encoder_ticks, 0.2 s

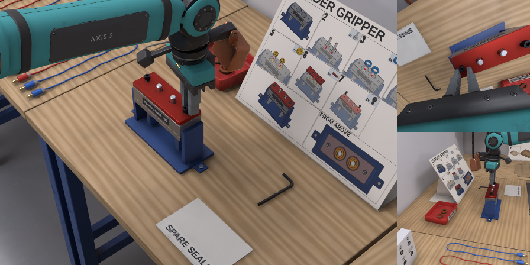R joints 1 -10 112 0 78 9, 549 -9 136, 0 0 -100, 18 98 0, 16. Camera -18 -731 956, 45 56 -70, 77 -63 0
2059,1933,3326,2048,2931,2152,16

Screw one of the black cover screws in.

2052,1911,3345,2048,2933,2160,15
